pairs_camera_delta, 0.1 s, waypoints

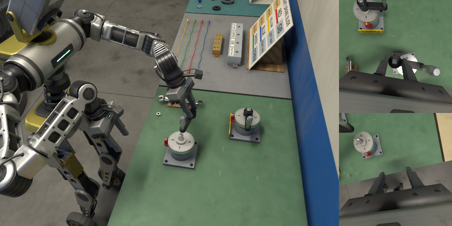R -156 88 922, 41 70 58, -23 70 -68, 58. L 80 -10 1037, 43 75 50, -43 66 -62, 36. Base. Camera 1780, -4 -70 -71

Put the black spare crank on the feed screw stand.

R: position x=-1 y=+0 z=+0 rotation rx=-0.1 ry=-0.6 rz=-0.4 | L: position x=-36 y=+42 z=-29 rotation rx=-1.2 ry=-8.4 rz=-8.7 grip=-10 | base forward=+0 left=+0 turn_left=+0.0
